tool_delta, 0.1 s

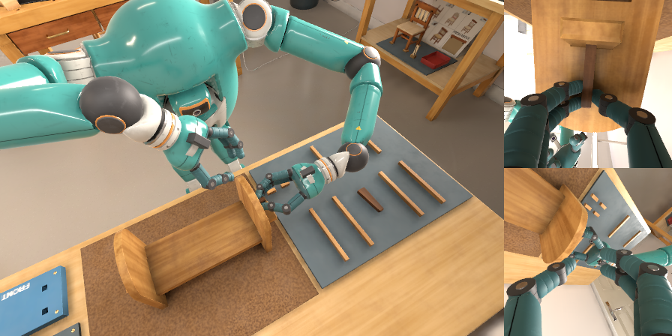R -73 407 298, 53 83 17, 27 -36 90, 30, tips 0 -24 145, 12 23 147, -12 23 146. L -15 536 282, -91 16 -38, 39 3 -92, 5, tips 0 11 145, 12 -12 146, -12 -12 146. Base. Camera 1445, -6 81 58, 100 8 0

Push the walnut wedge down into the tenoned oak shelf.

R500500500500500500501t500500500i500500500m500500500 L504500501500501500495t500471483i500524487m500523488 B500500500
